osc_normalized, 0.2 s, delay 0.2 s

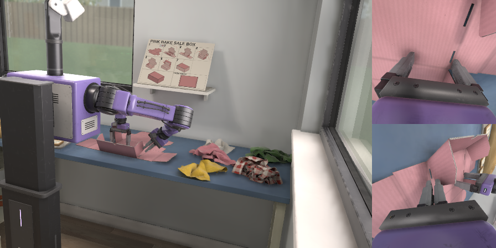R 461 -226 48, 1 69 -72, 1 72 69, 9. L 550 -12 15, 0 0 -100, 2 100 0, 94. Base. Camera -1034 -937 629, 92 31 -25, 33 -94 7

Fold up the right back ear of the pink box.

[0.225, -0.004, -0.023, -0.244, 0.009, 0.003, -0.10, 0.000, 0.000, 0.000, 0.000, 0.000, 0.000, -1.00, 0.000, 0.000, 0.000]
